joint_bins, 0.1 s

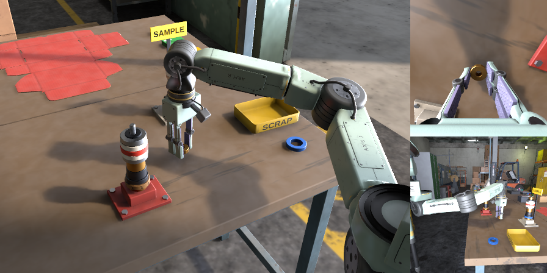R joints 59 101 -82 86 -80 99 -146, 766 -148 32, 0 0 -100, 10 100 0, 32. Torso joints 564. Camera 214 524 687, 47 -66 -58, -80 -60 2

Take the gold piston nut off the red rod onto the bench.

128 127 127 128 127 127 128 46 128
